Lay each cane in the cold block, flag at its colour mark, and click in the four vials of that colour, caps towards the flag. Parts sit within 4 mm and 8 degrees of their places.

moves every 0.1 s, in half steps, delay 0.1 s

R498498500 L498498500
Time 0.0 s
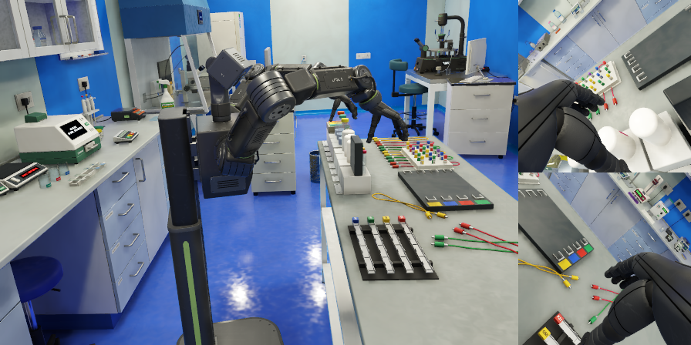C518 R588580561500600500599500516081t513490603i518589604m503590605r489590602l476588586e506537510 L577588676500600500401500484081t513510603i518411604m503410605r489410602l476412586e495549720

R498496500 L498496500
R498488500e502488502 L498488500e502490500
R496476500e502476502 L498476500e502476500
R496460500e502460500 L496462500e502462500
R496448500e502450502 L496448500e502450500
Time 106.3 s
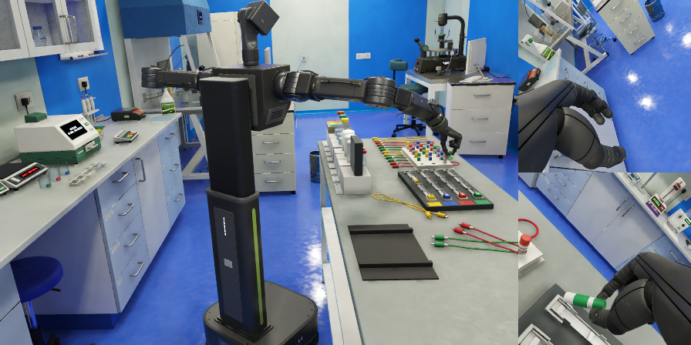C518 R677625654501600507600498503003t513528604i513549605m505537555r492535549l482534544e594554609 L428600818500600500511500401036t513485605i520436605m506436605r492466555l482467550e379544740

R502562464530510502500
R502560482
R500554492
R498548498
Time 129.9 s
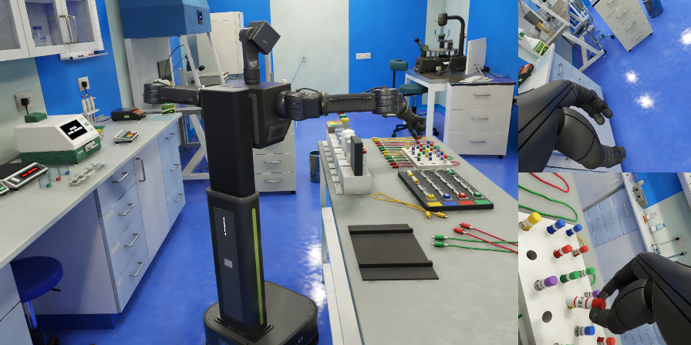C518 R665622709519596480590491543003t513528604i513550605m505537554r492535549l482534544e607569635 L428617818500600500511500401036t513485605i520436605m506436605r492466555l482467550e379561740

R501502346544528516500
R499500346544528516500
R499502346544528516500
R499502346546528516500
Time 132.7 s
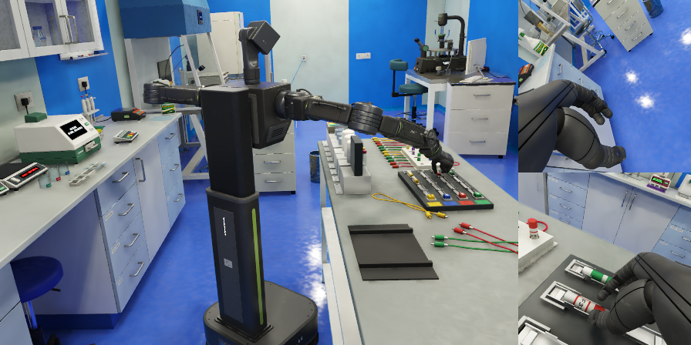C518 R665639650501591542600500497007t512526604i513553605m505537554r491535548l482534544e581573596 L428617817500600500511500401036t513485605i520436605m506436605r492466555l482467550e379561740

R498492502r500500503
Ri499502500m500499506r500499503l501498503
Rt500499500i500501500l501498503
Rm500500504r500500502
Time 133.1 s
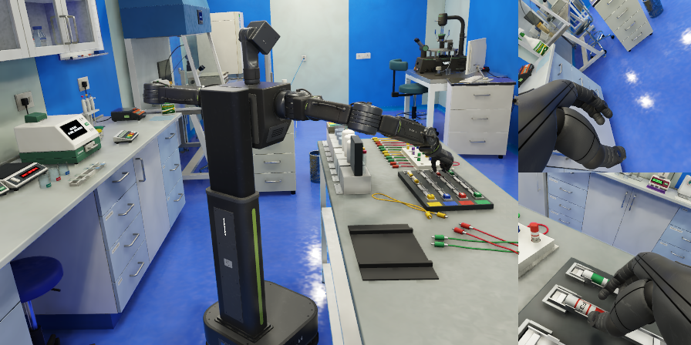C518 R665638650501591542600500497009t512524604i512555605m505536558r491534551l482533546e581573595 L428617817500600500511500401036t513485605i520436605m506436605r492466555l482467550e379561740

Rt500502500i500497500m500501503r500499504l500500503
R500500504t500504500i500495500
R498500508i500495500
R498500512t500504500i501494500r500500501
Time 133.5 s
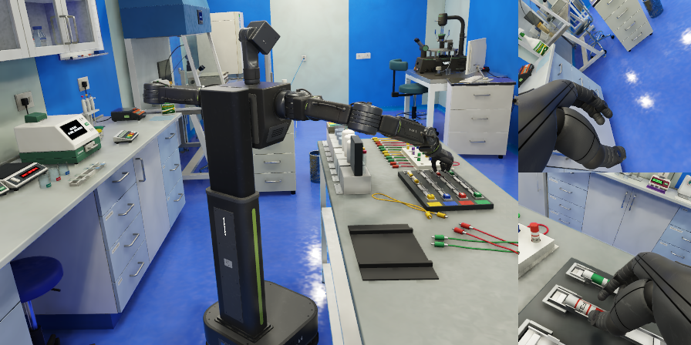C518 R665638650501591542600500497005t512527604i513552606m505537562r491533555l482533550e581573595 L428617817500600500511500401036t513485605i520436605m506436605r492466555l482467550e379561740

R498500512t500503500i501494500
R498500512t500503500i501494500
R498502512t500503500i500494499
R498504510t500503500i500495499
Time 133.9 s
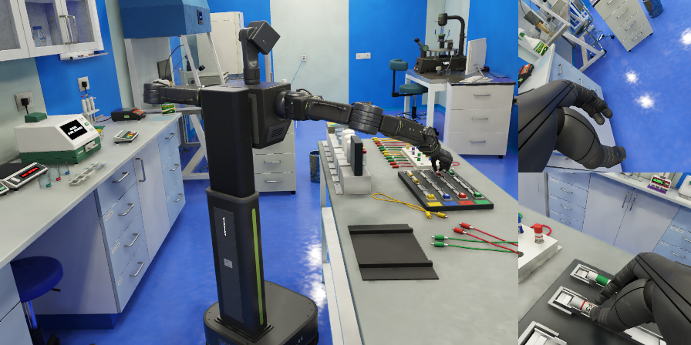C518 R664638652501591542600500497000t512530604i514545606m505537562r491533556l482533550e581573596 L428617817500600500511500401036t513485605i520436605m506436605r492466555l482467550e379561740

R498504510t500504500
R500506506t500504500i500499500
R500508504t500504500
R500514502t500502499i500498499
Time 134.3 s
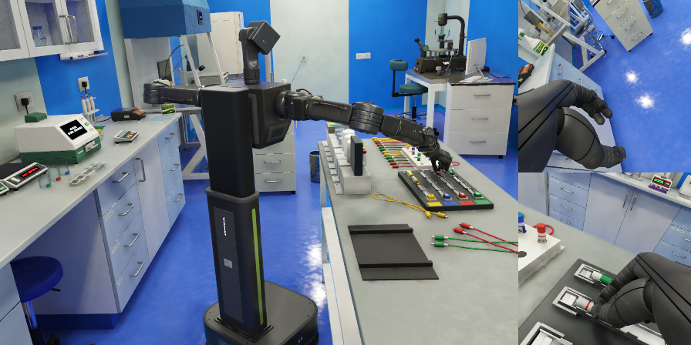C518 R664639653501591542600500497000t512533605i514544606m505537562r491533556l482533550e582573597 L428617817500600500511500401036t513485605i520436605m506436605r492466555l482467550e379561740

R498518500t501506498i502492498m500500499r500500499l500500499
R498524500t501510497i502489496m500500497r500500497l501500498
R498528498t501511496i502488495
R500530500m500500497l501501498
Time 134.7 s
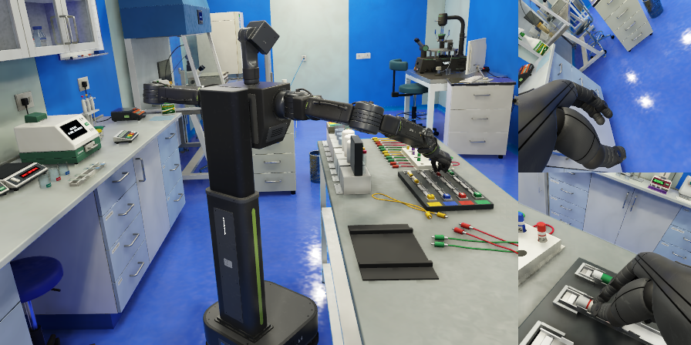C518 R664640653502590543600499497000t513534604i515543606m505537560r491533553l482533548e583573597 L427617817500600500511500401036t513485605i520436605m506436605r492466555l482467550e379561740

Rm500500497r500500498l501500498
Rr500500498l500500498
hold
Rm500500497r500500498l500500498
hold
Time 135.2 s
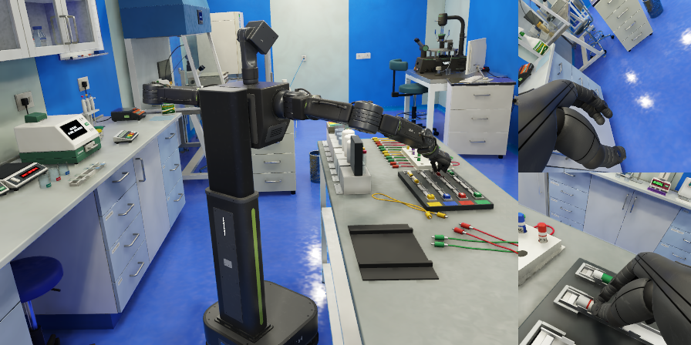C518 R664640653503590543600498497000t513534604i514544606m505537557r492533551l482533546e583573597 L427617817500600500511500401036t513485605i520436605m506436605r492466555l482467550e379561740

R502522500i502488495r500500498
R502486504494498502500t500503498i501495498m500500501r500501500l500500501
R504448514490496500500t499491500i498510500m500500505r500500503e490502492
R508428544480488496500t498482500i498519500l500500504e502500502
